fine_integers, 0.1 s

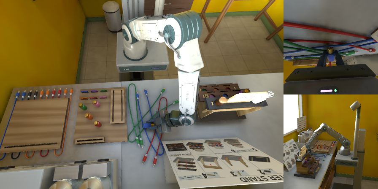R 549 57 25, 2 -72 -69, 100 3 0, 27. Base. Camera 669 1 740, -40 3 -92, 6 100 1
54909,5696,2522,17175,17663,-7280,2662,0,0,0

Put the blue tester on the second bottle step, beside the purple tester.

54555,6346,4672,17425,17595,-6930,0,1,5,0
